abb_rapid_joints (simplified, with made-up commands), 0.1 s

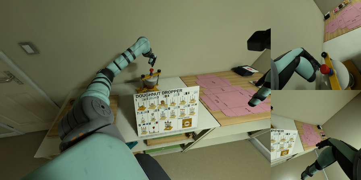R joints 137 46 -92 107 -110 92 -118, 406 10 482, 0 0 -100, 100 0 0, 81, tips 13 -10 103, 18 89 104, 3 90 105. L joints 39 68 -7 83 87 -94 43, 548 494 308, 1 1 -100, -99 -14 -2, 0, tips 17 -37 67, 15 -40 104, 5 -36 63. Torso joints 319. Base. Head 52 41. Camera 73 69 654, 42 59 -69, 79 -61 -4
T_ROB_R: MoveAbsJ [137.2,45.8,-91.5,107.1,-109.7,91.8,-117.7], v10, fine, tool0;
T_ROB_R: g_MoveTo 80.6;
T_ROB_R: Set_thumb [12.6,-10.3,103.3];
T_ROB_R: Set_index [17.8,89.0,104.3];
T_ROB_R: Set_middle [3.4,89.6,105.3];
T_ROB_L: MoveAbsJ [38.7,67.6,-6.6,82.9,86.8,-93.7,42.5], v10, fine, tool0;
T_ROB_L: g_MoveTo 0.0;
T_ROB_L: Set_thumb [17.4,-37.2,67.3];
T_ROB_L: Set_index [14.9,-39.6,104.4];
T_ROB_L: Set_middle [4.9,-36.3,62.8];
Set_torso [319.0];
Set_base [0.0,0.0,0.0];
Set_head [52.1,41.4];

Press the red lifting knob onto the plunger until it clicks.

T_ROB_R: MoveAbsJ [137.2,45.8,-91.5,107.2,-109.7,91.8,-117.7], v10, fine, tool0;
T_ROB_L: MoveAbsJ [38.7,67.6,-6.6,83.0,86.8,-93.7,42.5], v10, fine, tool0;
T_ROB_L: Set_thumb [17.4,-37.3,67.2];
T_ROB_L: Set_index [14.9,-39.5,105.0];
T_ROB_L: Set_middle [4.8,-36.0,63.0];
Set_base [0.0,0.1,0.0];
